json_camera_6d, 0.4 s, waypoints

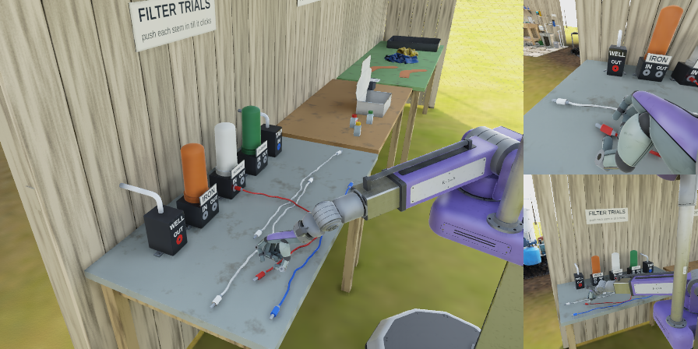R 18 268 1147, -32 94 7, -78 -30 55, 16, tips 17 23 104, 17 72 105, 6 36 87, -8 32 78, -18 32 70. Base. Camera 837, -1 -88 -48
{"arm": {"position": [0.018, 0.268, 1.147], "rotation": [-0.540, -0.127, -0.832, -0.777, -0.304, 0.551], "gripper": 0.016, "thumb": [0.017, 0.023, 0.104], "index": [0.017, 0.072, 0.105], "middle": [0.006, 0.036, 0.087], "ring": [-0.008, 0.032, 0.078], "little": [-0.018, 0.032, 0.070]}, "base": [0.000, 0.000, 0.000]}

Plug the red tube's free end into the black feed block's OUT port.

{"arm": {"position": [-0.002, 0.299, 1.173], "rotation": [-0.550, -0.128, -0.825, -0.772, -0.300, 0.561], "gripper": 0.016, "thumb": [0.017, 0.023, 0.104], "index": [0.017, 0.072, 0.105], "middle": [0.006, 0.036, 0.087], "ring": [-0.009, 0.031, 0.077], "little": [-0.017, 0.032, 0.070]}, "base": [0.000, 0.000, 0.000]}
